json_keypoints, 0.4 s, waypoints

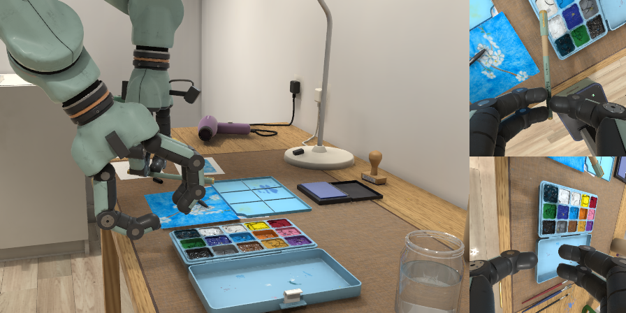R 677 -57 100, 53 1 -85, 85 0 53, 27, tips 0 -26 158, 15 24 160, -15 24 160. L 673 135 105, -9 -6 -99, -43 -90 10, 1, tips 0 14 158, 15 -10 160, -15 -9 160. Camera 532 -759 381, 31 91 -26, 95 -31 2
{"right": {"points": [612.9, -57.7, 201.5, 656.5, -57.1, 87.2, 696.7, -57.0, 112.4], "thumb": [0.0, -25.7, 158.3], "index": [15.2, 24.1, 160.0], "middle": [-15.2, 24.3, 160.0]}, "left": {"points": [684.1, 142.3, 224.2, 668.4, 125.4, 106.0, 677.3, 144.1, 104.0], "thumb": [0.0, 13.9, 158.4], "index": [15.2, -9.5, 159.8], "middle": [-15.2, -9.4, 160.0]}}

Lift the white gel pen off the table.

{"right": {"points": [611.2, 0.5, 198.5, 654.6, 1.0, 84.1, 695.3, 1.1, 109.5], "thumb": [0.0, -25.6, 158.4], "index": [15.2, 24.0, 160.1], "middle": [-15.2, 24.2, 160.1]}, "left": {"points": [694.6, 203.4, 228.4, 664.8, 188.7, 112.6, 680.4, 201.6, 108.8], "thumb": [0.0, 8.9, 155.5], "index": [15.2, -5.7, 157.9], "middle": [-15.2, -5.7, 157.9]}}
